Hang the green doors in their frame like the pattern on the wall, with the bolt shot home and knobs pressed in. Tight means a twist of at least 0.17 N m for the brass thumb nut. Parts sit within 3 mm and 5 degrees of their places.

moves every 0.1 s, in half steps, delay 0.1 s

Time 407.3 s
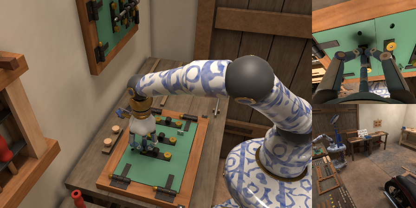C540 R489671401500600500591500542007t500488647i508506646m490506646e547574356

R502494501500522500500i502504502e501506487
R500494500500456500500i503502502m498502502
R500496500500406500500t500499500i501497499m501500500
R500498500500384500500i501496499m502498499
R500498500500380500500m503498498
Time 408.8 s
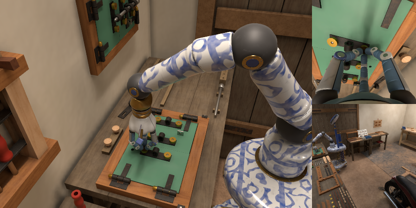C540 R489670401500600500406500534007t500488646i510506647m490506647e553564377

R500500500498378499500
R500500500499378502500
R500500500499380502500
R500500500498380499500e502496523
R500500500498380499500
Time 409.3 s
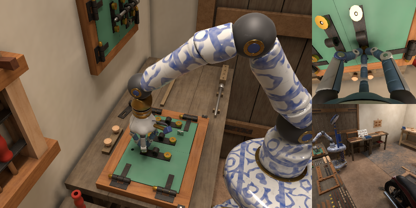C540 R489670401500600500421500439007t500488646i510506647m490506647e554562384

R501500498500380500500
R500498500500378500500
R500500500500378500500
R500500500497380500500
R500500500497380500500e503500521
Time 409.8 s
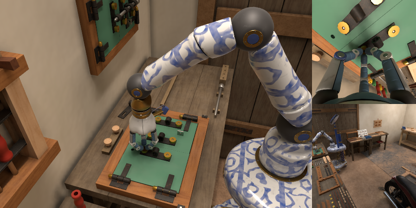C540 R489670401500600500520500402007t500488646i510506647m490506647e555561391

R500500500500378500500
R500500500500386500500
R500500500499428502500
R500500500499474502500
hold
